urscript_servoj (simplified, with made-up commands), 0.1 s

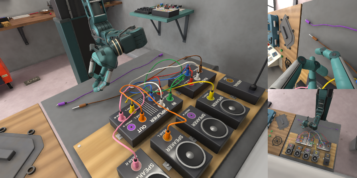R joints 1 8 96 -81 -109 -93, 376 -196 97, -11 -60 -79, 34 73 -60, 27, tips 0 30 106, 16 9 152, -16 9 153. Torso joints 706. Base. Camera 851 -366 436, -63 48 -61, 65 76 -8
servoj([0.0192, 0.1440, 1.6733, -1.4145, -1.9104, -1.6303])
rq_move(208)
set_thumb([0.000, 0.030, 0.106])
set_index([0.016, 0.009, 0.152])
set_middle([-0.016, 0.009, 0.153])
set_torso([0.706])
set_base([0.000, 0.000, 0.0000])

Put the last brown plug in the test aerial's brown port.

servoj([0.0398, 0.1433, 1.5497, -1.4137, -1.8865, -1.6164])
rq_move(209)
set_index([0.015, 0.009, 0.152])
set_middle([-0.015, 0.010, 0.152])
set_base([0.000, 0.000, -0.0001])
